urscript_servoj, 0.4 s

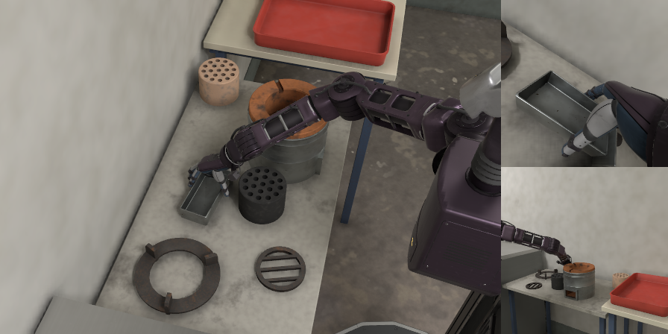R joints 68 34 -104 63 53 -27 60, 622 -179 30, 0 14 -99, 100 -2 -1, 81, tips 13 -11 103, 20 89 104, 5 90 105, -8 33 56, -18 32 51. Torso joints 638. Base. Camera 209 699 1243, 21 -62 -76, -94 -35 2
servoj([1.1934, 0.5865, -1.8093, 1.0914, 0.9324, -0.4796, 1.0521])
rq_move(0)
set_thumb([0.013, -0.011, 0.103])
set_index([0.020, 0.089, 0.104])
set_middle([0.005, 0.090, 0.105])
set_ring([-0.008, 0.033, 0.056])
set_little([-0.018, 0.032, 0.051])
set_torso([0.638])
set_base([0.000, 0.000, 0.0000])

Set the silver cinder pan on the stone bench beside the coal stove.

servoj([1.1891, 0.5852, -1.8072, 1.0885, 0.9254, -0.4775, 1.0561])
rq_move(14)
set_thumb([0.013, -0.006, 0.104])
set_index([0.020, 0.081, 0.105])
set_middle([0.005, 0.085, 0.105])
set_little([-0.018, 0.032, 0.050])
